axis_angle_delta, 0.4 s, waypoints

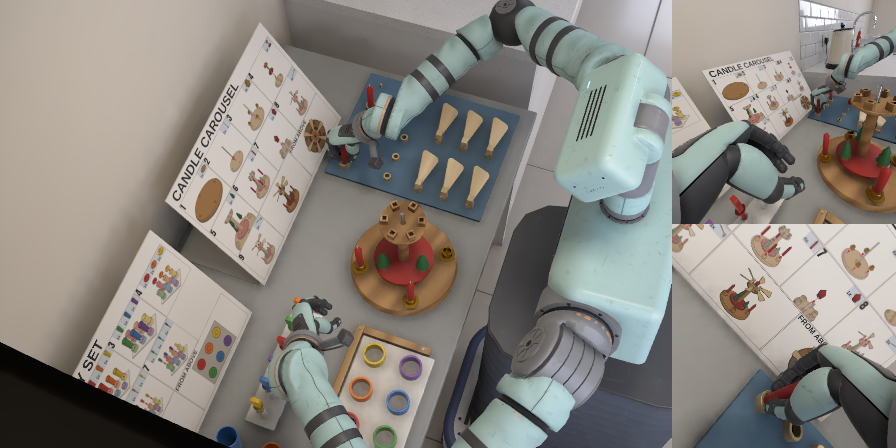R 554 -188 842, 0 0 -100, 100 0 0, 8, tips 13 28 105, 18 49 106, 3 48 106. L 424 198 991, -34 -51 -79, -84 55 1, 16, tips 13 -25 105, 18 -54 105, 3 -53 105. Base. Camera 105 699 2453, 23 -41 -89, -93 -35 -8

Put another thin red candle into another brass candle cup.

right position: -0.1 0.0 1.3; gripper: 0.0; thumb: 0.1 1.0 -0.3; index: 0.0 -0.4 -0.2; middle: 0.1 -0.3 -0.2
left gripper: 1.7; index: 0.0 0.1 0.0; middle: 0.0 0.0 0.0
base: 0.0 0.0 0.0
